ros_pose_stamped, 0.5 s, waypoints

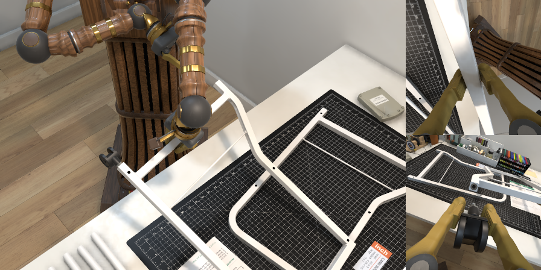R 315 189 1022, 52 76 -39, 83 -56 0, 26. L 562 159 976, -32 -25 -91, -52 -76 39, 17. Camera 1299 252 1878, -65 -2 -76, -5 100 1
right_pose: {position: {x: 0.3148, y: 0.1886, z: 1.0223}, orientation: {x: -0.738, y: -0.389, z: -0.486, w: 0.259}}
right_gripper: {position: 0.0265}
left_pose: {position: {x: 0.5621, y: 0.1587, z: 0.9764}, orientation: {x: 0.931, y: -0.299, z: -0.116, w: 0.173}}
left_gripper: {position: 0.0166}

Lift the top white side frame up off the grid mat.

right_pose: {position: {x: 0.3222, y: 0.2044, z: 1.0210}, orientation: {x: -0.740, y: -0.385, z: -0.491, w: 0.252}}
right_gripper: {position: 0.0004}
left_pose: {position: {x: 0.5610, y: 0.1576, z: 0.9778}, orientation: {x: 0.931, y: -0.299, z: -0.118, w: 0.175}}
left_gripper: {position: 0.0004}
